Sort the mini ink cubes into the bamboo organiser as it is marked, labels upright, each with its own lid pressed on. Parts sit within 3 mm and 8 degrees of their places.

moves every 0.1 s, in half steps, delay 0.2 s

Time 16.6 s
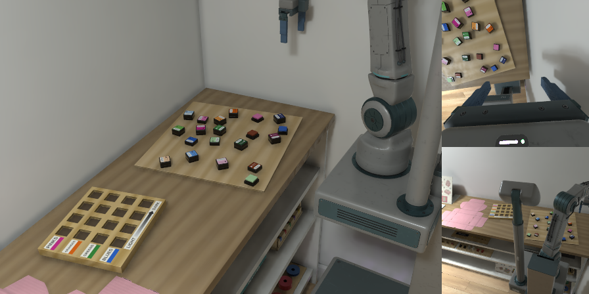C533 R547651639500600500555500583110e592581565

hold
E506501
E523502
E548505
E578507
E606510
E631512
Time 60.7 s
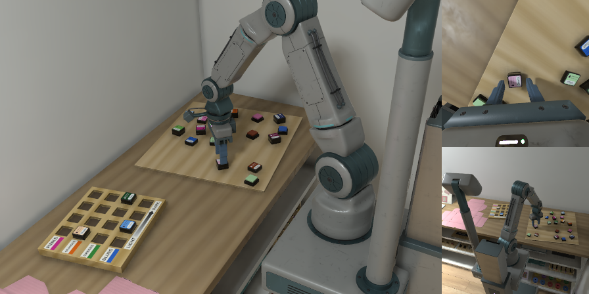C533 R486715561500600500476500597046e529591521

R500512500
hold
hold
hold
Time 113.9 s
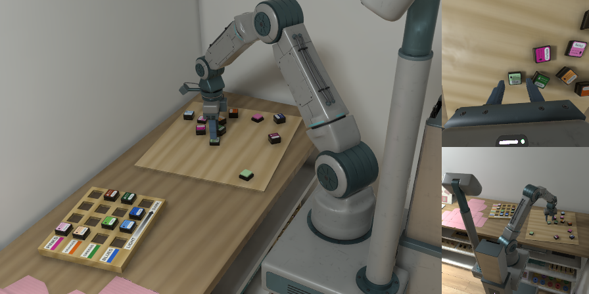C533 R480714595500600500510500600046e525603540

R499522498
R500516500
hold
hold
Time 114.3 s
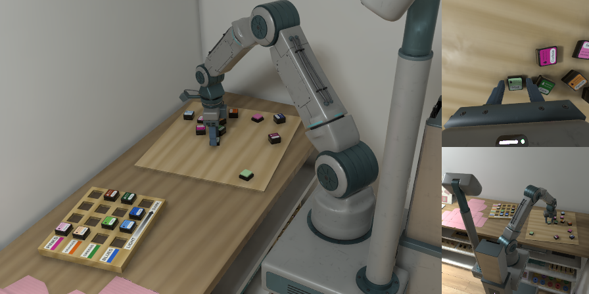C533 R480719595500600500510500599046e523605542

R502500499500500500474
hold
R500500500
hold
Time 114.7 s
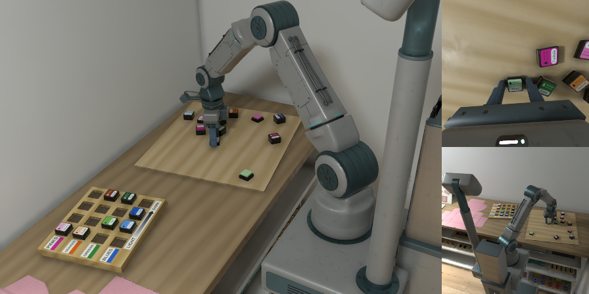C533 R480720595500600500510500599032e523606542

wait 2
R500488500
R500474500
R501458497
R502454495500502500500
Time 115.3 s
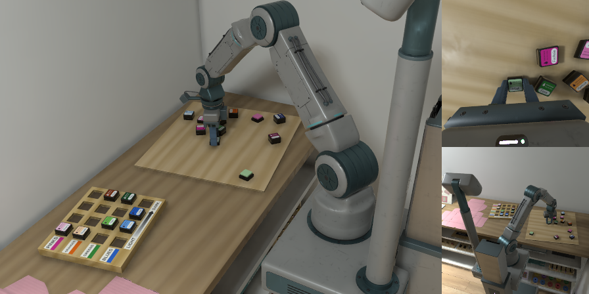C533 R480720595500600500510500599032e523605542

R510456478500508500500
R520462456500516500500
R536474423500526500500
R549488398500536500500
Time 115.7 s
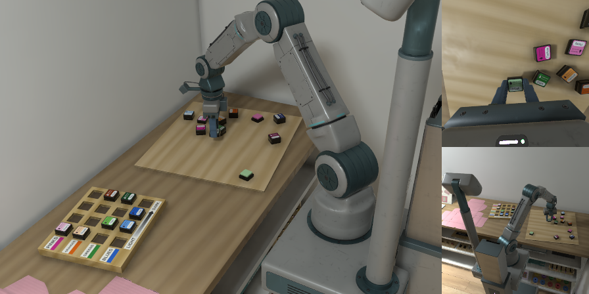C533 R481711594500600500512500599032e526601538

R556498382500540500500
R559502379498542501500
R558504381497542499500
R554508387497540499500
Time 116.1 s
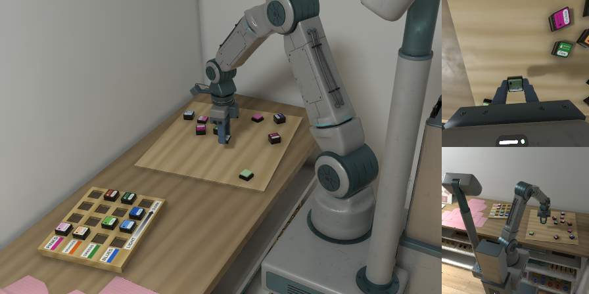C533 R490708574500600501535499594032e532590523

R542510410499530498500
R529510437500522500500
R516506467
R505504487
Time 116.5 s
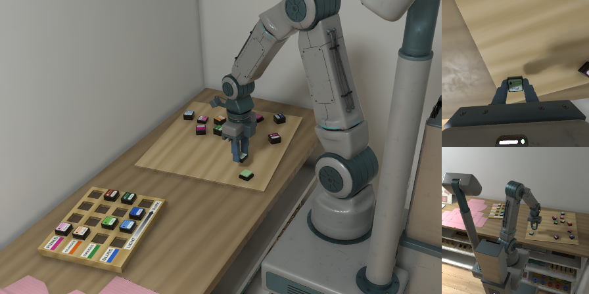C533 R501709552500600501559499581032e539584509

hold
hold
hold
R500500500500502500500
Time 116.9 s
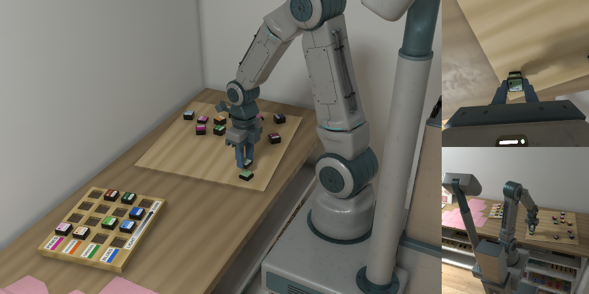C533 R503710547500600500563500578032e541583507

hold
hold
hold
R502508499
R503518497
